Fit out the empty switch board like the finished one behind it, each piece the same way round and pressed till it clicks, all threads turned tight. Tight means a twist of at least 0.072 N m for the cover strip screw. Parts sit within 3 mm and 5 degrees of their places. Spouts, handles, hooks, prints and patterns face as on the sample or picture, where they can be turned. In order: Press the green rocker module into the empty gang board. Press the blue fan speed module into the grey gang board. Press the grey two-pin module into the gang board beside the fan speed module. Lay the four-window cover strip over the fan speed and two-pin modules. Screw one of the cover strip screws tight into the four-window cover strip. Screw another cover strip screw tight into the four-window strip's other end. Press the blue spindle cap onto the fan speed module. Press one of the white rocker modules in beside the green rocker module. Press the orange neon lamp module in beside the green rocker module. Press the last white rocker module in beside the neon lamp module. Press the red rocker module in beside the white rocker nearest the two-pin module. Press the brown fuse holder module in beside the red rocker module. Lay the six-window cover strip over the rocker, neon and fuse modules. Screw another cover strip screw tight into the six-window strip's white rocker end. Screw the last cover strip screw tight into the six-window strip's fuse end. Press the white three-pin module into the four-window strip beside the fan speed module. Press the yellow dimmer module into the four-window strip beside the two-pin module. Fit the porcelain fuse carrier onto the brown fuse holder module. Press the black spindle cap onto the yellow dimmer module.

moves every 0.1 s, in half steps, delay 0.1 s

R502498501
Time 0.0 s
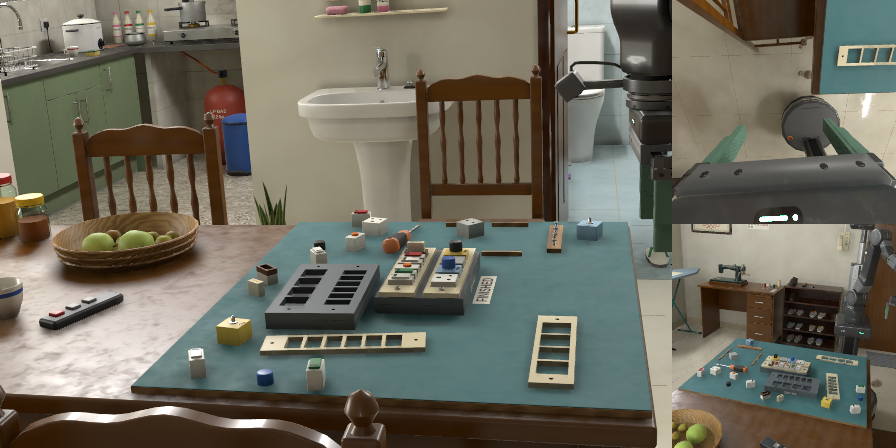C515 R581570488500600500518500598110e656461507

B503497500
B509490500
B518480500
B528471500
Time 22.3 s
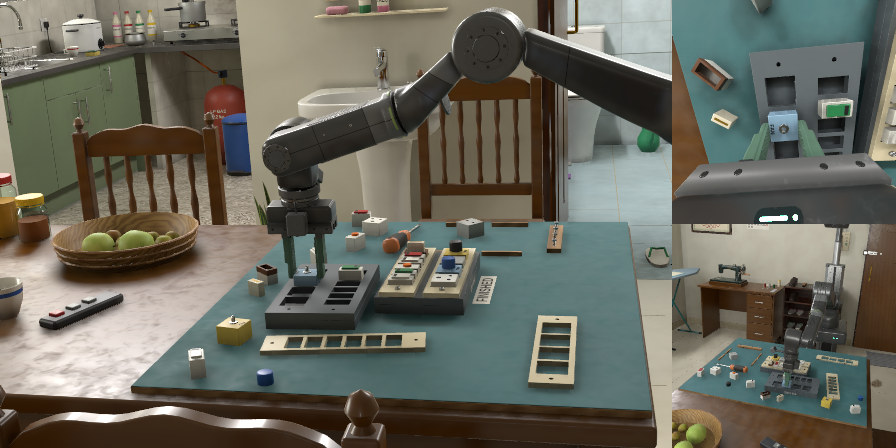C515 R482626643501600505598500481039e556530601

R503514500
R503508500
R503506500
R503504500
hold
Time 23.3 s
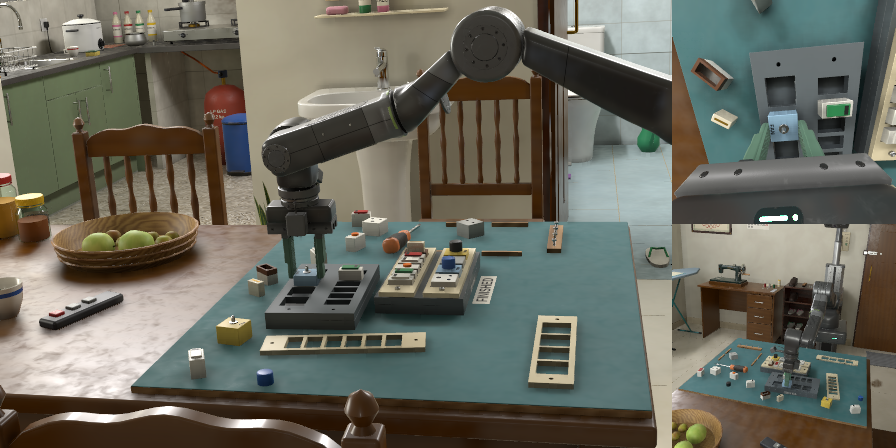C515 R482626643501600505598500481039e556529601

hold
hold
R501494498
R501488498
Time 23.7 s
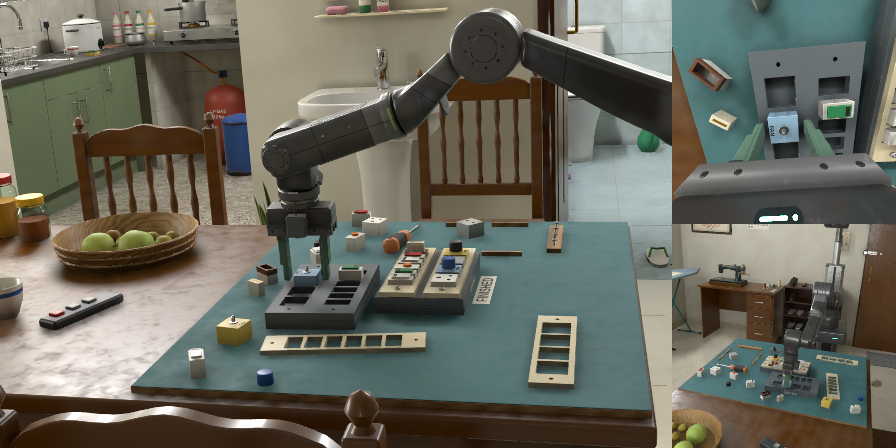C515 R482627643501600505598500481056e556529602

R506476505
R515462513500496500500
R534462529499492502500
R555474549499486502500
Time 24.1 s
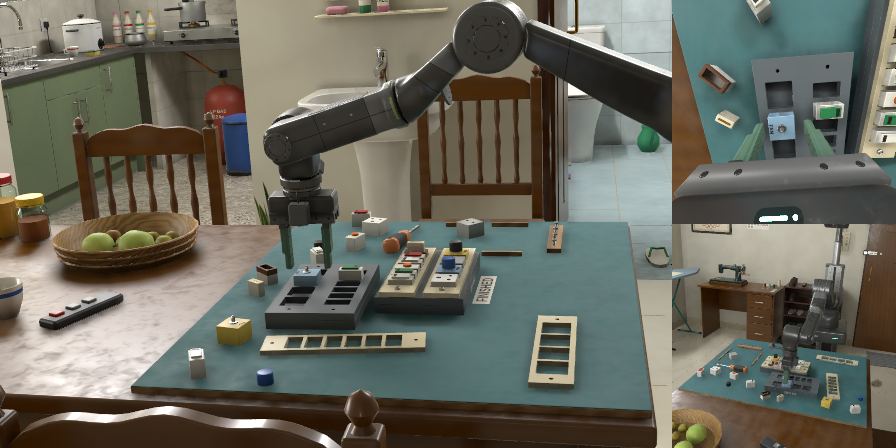C515 R484621645501600505598500483056e558526602

R574486568500482500500
R583494578498478499500
R589498584498476499500
R592498583498476499500
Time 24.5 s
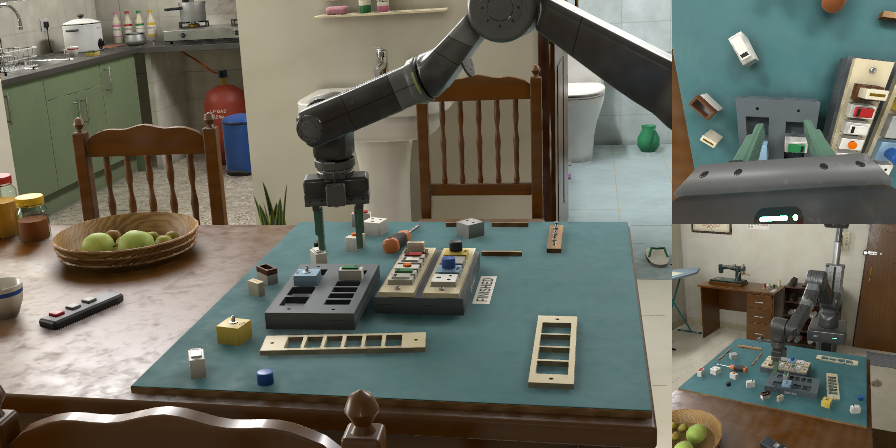C515 R499619660500600504600500497056e565516610

R590496582498476499500
R590498582498476499500
R589498584500478500500
R590500582500478500500
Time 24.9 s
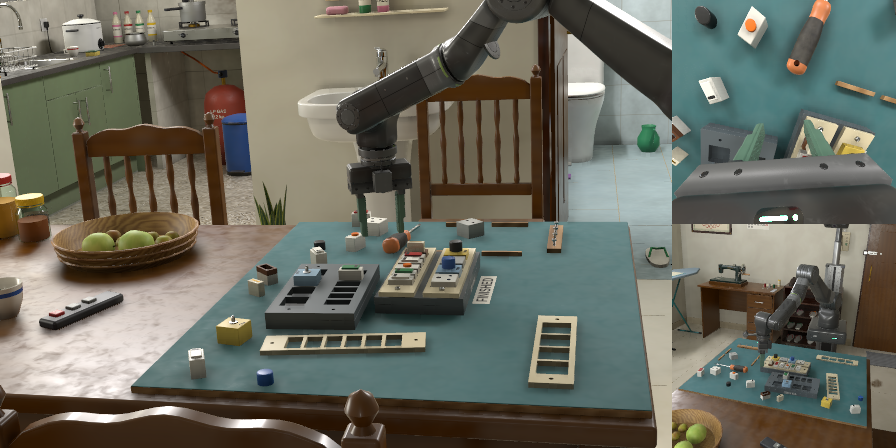C515 R519619679500600502599499515056e574511622

R590498582498476499500
R589498584498476499500
R589498584500476500500
R590498582500476500500
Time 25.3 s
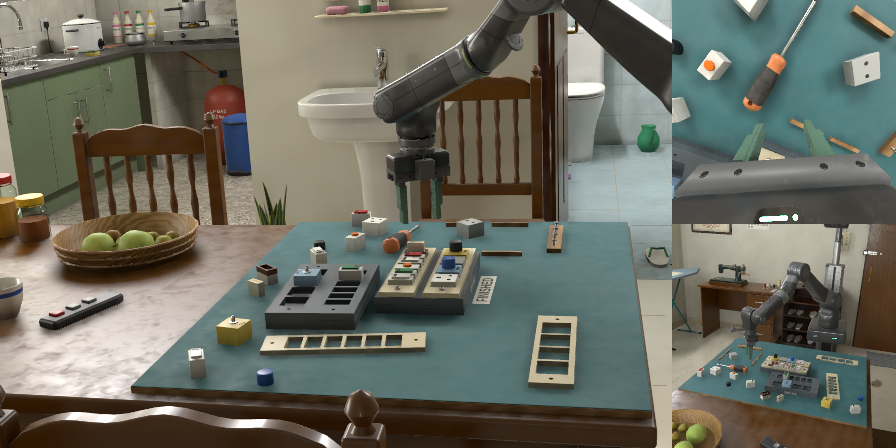C515 R538619697500600501595500532056e583509633

R587496579500478500500
R583498576500478500500
R570504562498482499500
R554514548498486499500
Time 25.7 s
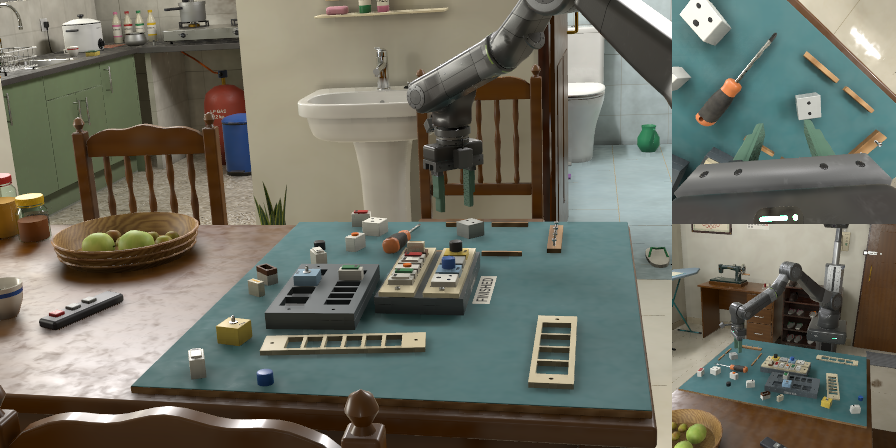C515 R556619715500600500588500548056e593511644

R537520531500490500500
R520518517
R509512505
hold
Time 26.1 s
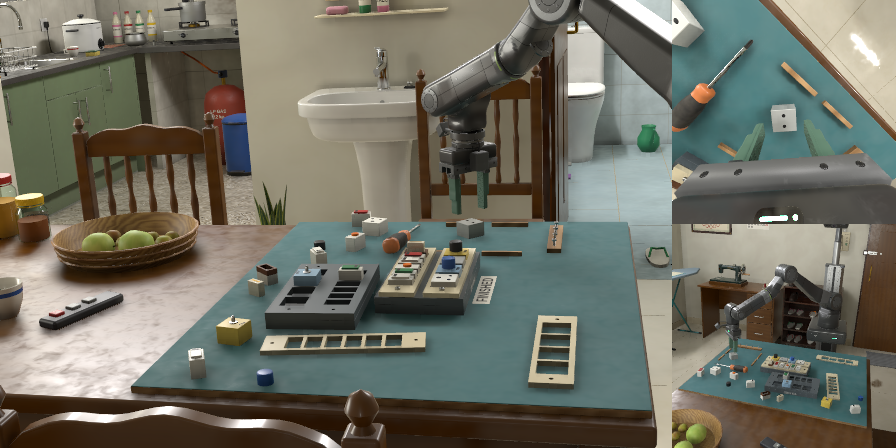C515 R562623721500600500585500553056e596515650

hold
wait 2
R501510498
R500522497500502500500
R501530496
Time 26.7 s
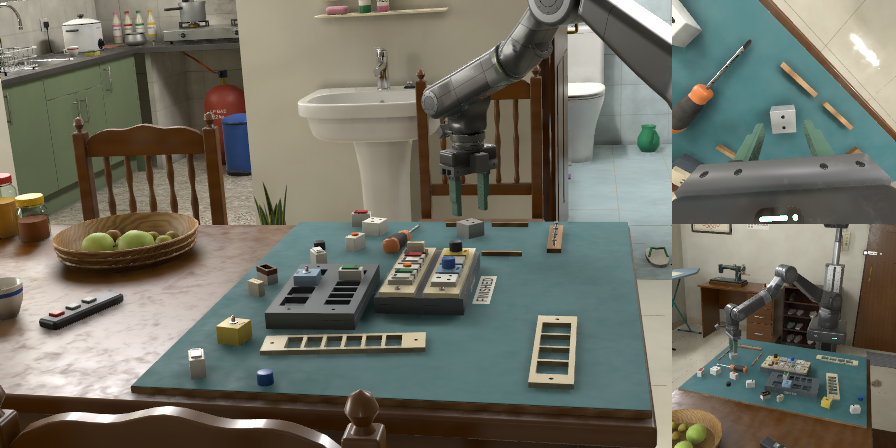C515 R562624721500600500585500552056e596516650

R501530496
R501522498
R501510498
R501502498
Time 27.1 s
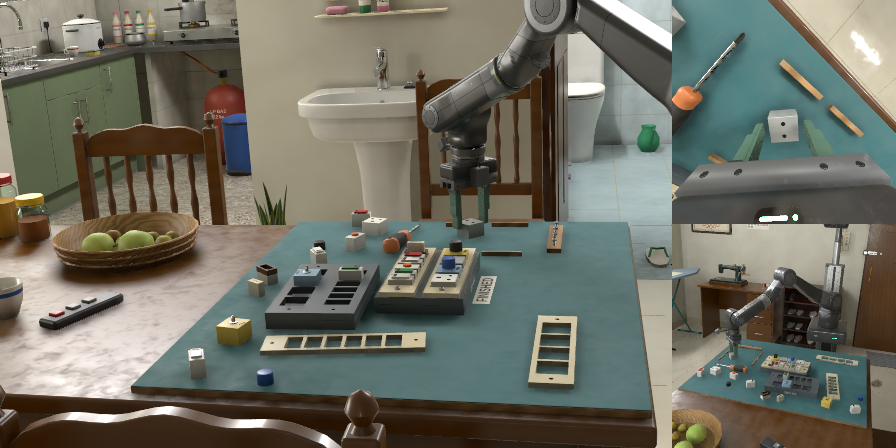C515 R562631721500600500586500552056e595520652

hold
hold
R501498498500500500460
R501498498500500500460
R503498497500500500460
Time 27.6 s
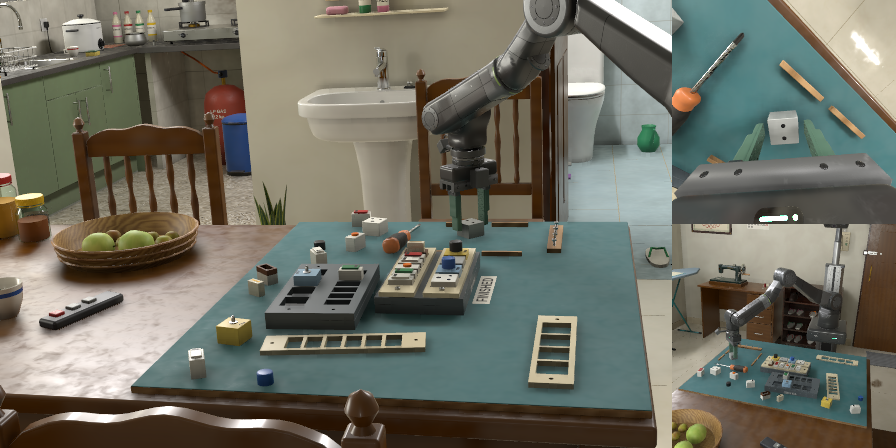C515 R562631721500600500586500552056e595520652

hold
R501496498502500501461
hold
hold
